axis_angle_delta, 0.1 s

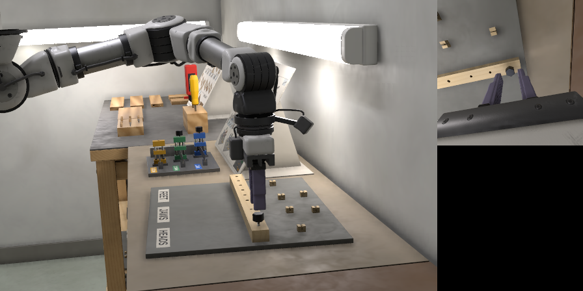R 709 -276 79, 0 0 -100, -6 -100 0, 30. Base. Camera 511 -1314 404, 12 97 -21, 99 -14 -5

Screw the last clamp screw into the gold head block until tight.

position: 0.0 0.0 -0.6; rotation: -0.16 -0.36 -0.92 0.1
base: 0.0 0.0 0.0
